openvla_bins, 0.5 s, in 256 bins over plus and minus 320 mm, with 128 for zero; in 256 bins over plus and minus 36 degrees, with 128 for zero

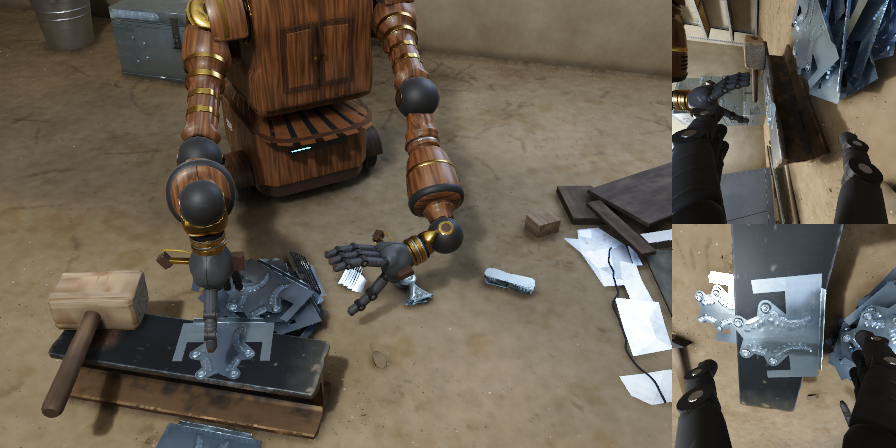R -212 164 1179, 3 85 52, 2 -52 85, 126, tips 0 -86 139, 23 84 141, 0 83 141, -23 84 141. L 20 125 1317, -89 43 -13, 26 74 62, 126, tips 0 75 145, 23 -74 146, 0 -74 146, -23 -74 146. Camera 1004, -2 -82 -57

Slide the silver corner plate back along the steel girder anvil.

129 97 114 90 138 127 255 128 128 128 128 128 128 128 128 128 128 128 128 128 128 128 128 128 128 255 128 128 128 128 128 128 128 128 128 128 128 128
